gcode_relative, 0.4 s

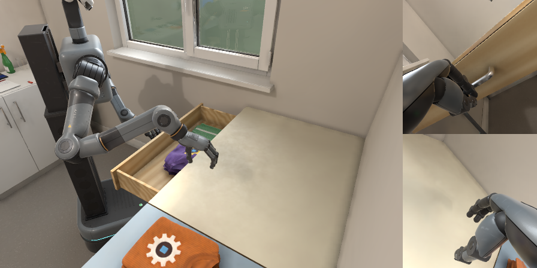R 383 -579 274, 8 -5 -100, 86 -50 10, 68, tips 17 4 124, 27 89 125, 6 89 125, -16 89 121. L 306 -44 39, 41 -37 -84, -62 56 -55, 0, tips 17 -39 123, 24 -51 125, 6 -48 123, -13 -51 121. Base. Camera 121 -1280 911, 29 77 -57, 93 -36 -2

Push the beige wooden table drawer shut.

T2 G91 G1 X34.1 Y-45.6 Z-0.2 A-0.8 B-0.7 C-0.8 S0.2
